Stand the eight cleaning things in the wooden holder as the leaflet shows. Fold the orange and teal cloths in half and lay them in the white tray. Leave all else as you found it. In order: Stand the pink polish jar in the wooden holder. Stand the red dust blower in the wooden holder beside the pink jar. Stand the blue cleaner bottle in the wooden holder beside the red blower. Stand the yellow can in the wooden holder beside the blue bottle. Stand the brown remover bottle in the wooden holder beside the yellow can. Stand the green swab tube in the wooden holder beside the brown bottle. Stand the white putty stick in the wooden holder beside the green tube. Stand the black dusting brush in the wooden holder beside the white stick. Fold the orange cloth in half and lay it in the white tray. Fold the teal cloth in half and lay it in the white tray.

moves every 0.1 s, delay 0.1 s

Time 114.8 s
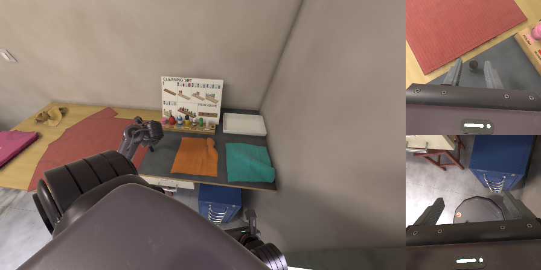C549 R524659274472583548596522516110e517611162 L425642367453578542567501574040e421618269 E538548

hold
L501499500
hold
L501499499
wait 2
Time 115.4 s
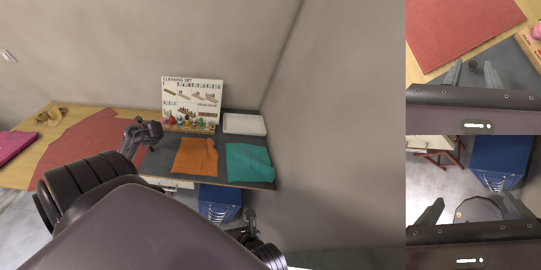C549 R524659273472583548596522516110e517611162 L425642368453578542567501574040e421618269 E538548

L497509501
L494520504
L493522505
L495520503
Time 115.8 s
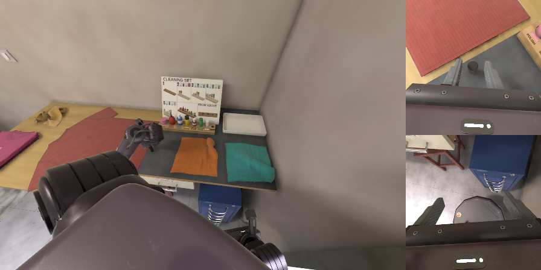C549 R524659274472583548596522516110e517611162 L423649369452577542567501575040e411611272 E538548

L498518500
L500514499
L500507498
hold
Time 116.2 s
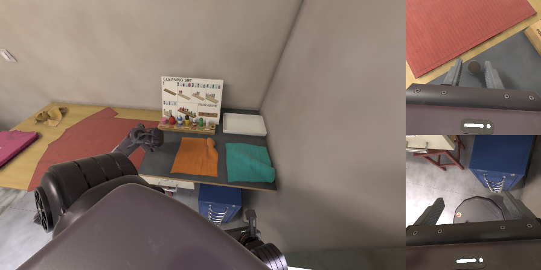C549 R524659273472583548596522516110e517611162 L423656370452577542567501575040e404604275 E538548

hold
L500499499500500500475
hold
hold
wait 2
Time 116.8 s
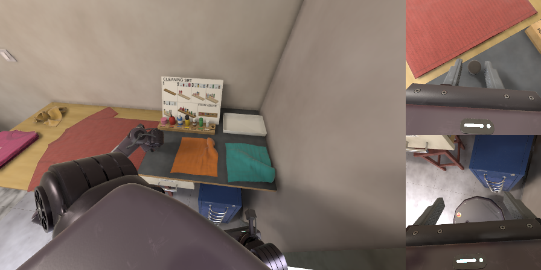C549 R524659273472583548596522516110e517611162 L423656370453578542567501574032e404604275 E538548

hold
hold
L501499499500500500494
L501497499
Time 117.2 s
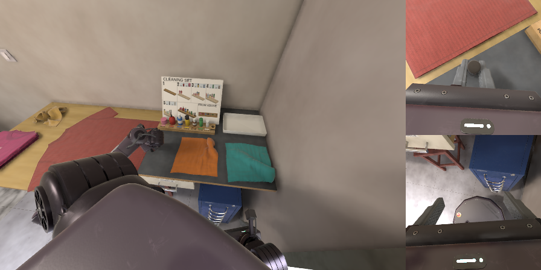C549 R524659273472583548596522516110e517611162 L423656370453578542567501574019e404605275 E538548

L503487499
L508478499500501500500
L522479500500507500500
L537483503500513500500
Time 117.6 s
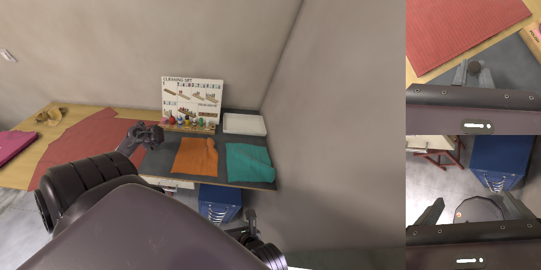C549 R524659273472583548596522516110e517611162 L428649370455578544570501571019e412612273 E538548

L546489509500515500500
L550494516500515500500
L550495521500514500500
L550496522500512499500
